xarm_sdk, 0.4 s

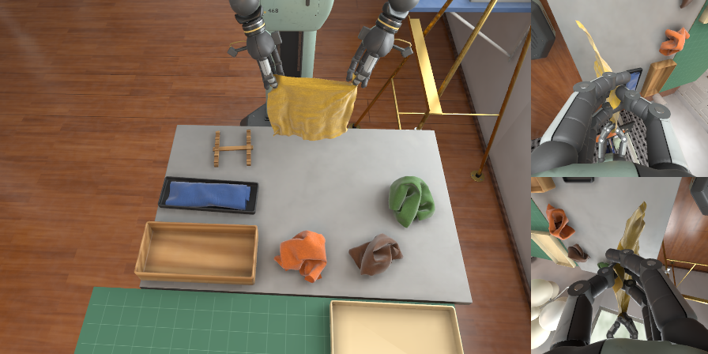R 508 -36 1072, 33 32 -89, -94 3 -33, 0, tips 0 -5 144, 23 -8 143, 0 8 149, -23 -4 143. L 519 196 1095, 33 -37 -87, 93 -5 37, 0, tips 0 3 143, 23 5 143, 0 -11 150, -23 3 143. Base. Camera 1346 13 1870, -54 -6 -84, -5 100 -4
right.set_servo_cartesian([508.3, -36.0, 1071.5, -159.4, 18.4, -85.2])
right.set_gripper_position(0)
right.move_thumb(0.0, -5.3, 144.2)
right.move_index(23.0, -8.1, 142.8)
right.move_middle(0.0, 8.4, 149.1)
right.move_ring(-23.0, -4.4, 143.0)
left.set_servo_cartesian([519.5, 195.9, 1094.7, 156.8, 18.9, 78.9])
left.set_gripper_position(0)
left.move_thumb(0.0, 3.4, 143.4)
left.move_index(23.0, 4.8, 143.2)
left.move_middle(0.0, -11.1, 150.1)
left.move_ring(-23.0, 3.2, 143.4)
base.move(0.0, 0.0, 0.0)

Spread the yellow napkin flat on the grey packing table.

right.set_servo_cartesian([505.0, -39.4, 1081.5, -159.6, 14.2, -84.7])
right.move_thumb(0.0, 9.2, 136.2)
right.move_index(23.0, -7.8, 142.8)
right.move_middle(0.0, -7.6, 142.3)
right.move_ring(-23.0, -4.4, 143.1)
left.set_servo_cartesian([516.1, 198.3, 1084.6, 158.0, 20.1, 81.9])
left.move_thumb(0.0, -8.9, 137.0)
left.move_index(23.0, 5.1, 143.1)
left.move_middle(0.0, 7.3, 142.5)
left.move_ring(-23.0, 2.9, 143.5)
base.move(0.1, 0.0, 0.0)
